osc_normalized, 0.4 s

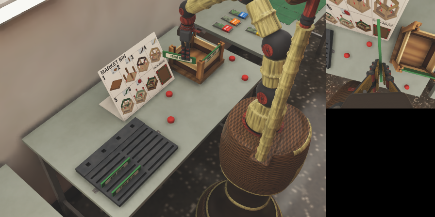R 527 -198 1058, -3 1 -100, 16 -99 -2, 7. Base. Camera -118 1140 2306, 34 -57 -75, -86 -50 0

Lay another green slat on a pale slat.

[0.088, -0.494, -0.006, -0.007, 0.014, -0.349, 1.00, 0.000, 0.000, 0.000]
